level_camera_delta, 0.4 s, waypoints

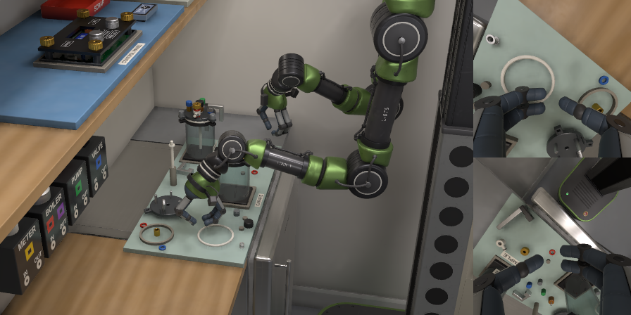R 114 976 1905, 0 100 0, 59 0 -81, 22, tips 0 -20 129, 12 19 131, -12 19 131. L -92 1057 1534, -8 100 -2, -95 -8 -29, 17, tips 0 18 130, 12 -16 131, -12 -16 130. Base. Camera 1117, 0 49 87, 100 0 0

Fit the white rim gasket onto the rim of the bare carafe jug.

R500500500500500500501t500500500i500500499m500500499 L498543490499498501501t500500500i500500500m500500500 B500500500
